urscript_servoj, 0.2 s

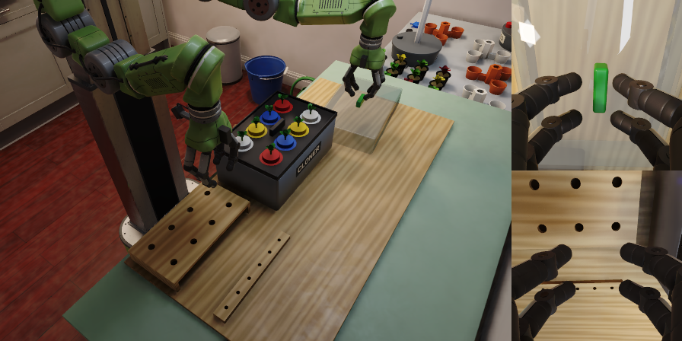R joints 5 -8 74 51 111 159 16, 513 -234 199, 0 0 -100, 0 100 0, 40, tips 18 -28 147, 18 28 146, -18 28 146, -18 -28 146. L joints 15 23 42 34 138 121 -51, 607 336 113, 0 0 -100, 100 10 0, 25, tips 19 20 146, 18 -20 146, -18 -21 146, -18 21 146. Torso joints 815. Base. Camera 934 -642 774, -43 56 -71, 82 58 -3
servoj([0.0868, -0.1459, 1.2869, 0.8942, 1.9301, 2.7756, 0.2745]) # right
rq_move(175) # right
set_thumb([0.018, -0.028, 0.147]) # right
set_index([0.018, 0.028, 0.146]) # right
set_middle([-0.018, 0.028, 0.146]) # right
set_ring([-0.018, -0.028, 0.146]) # right
servoj([0.2582, 0.4054, 0.7259, 0.5853, 2.4134, 2.1180, -0.8865]) # left
rq_move(205) # left
set_thumb([0.019, 0.020, 0.146]) # left
set_index([0.018, -0.020, 0.146]) # left
set_middle([-0.018, -0.021, 0.146]) # left
set_ring([-0.018, 0.021, 0.146]) # left
set_torso([0.815])
set_base([0.000, 0.000, 0.0000])

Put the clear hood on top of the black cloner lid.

servoj([0.0907, -0.1401, 1.2812, 0.8952, 1.9296, 2.7689, 0.2746]) # right
rq_move(174) # right
servoj([0.2585, 0.4064, 0.7251, 0.5844, 2.4134, 2.1178, -0.8867]) # left
set_index([0.018, -0.021, 0.146]) # left
set_base([0.000, 0.000, 0.0004])
